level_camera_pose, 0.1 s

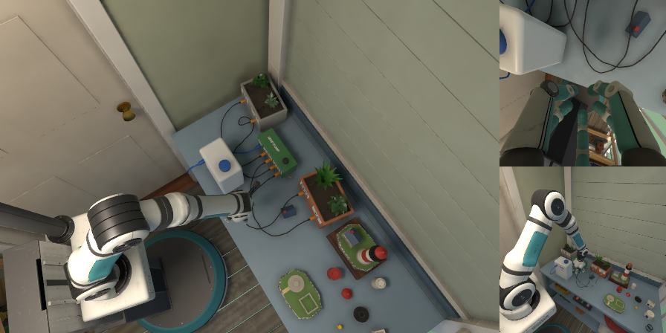R -93 1238 255, -8 98 15, -8 14 -99, 35, tips 0 -26 147, 24 -8 147, 15 21 147, -15 21 147, -24 -8 147. Base. Camera 1474, -4 95 32, 100 4 0
R477810314492598515492514401035t500500500i500500500m500500500r500500500l500500500 B500500500

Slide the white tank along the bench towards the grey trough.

R476803310491598515492514401036t500499500i500500499m500499500r501499500
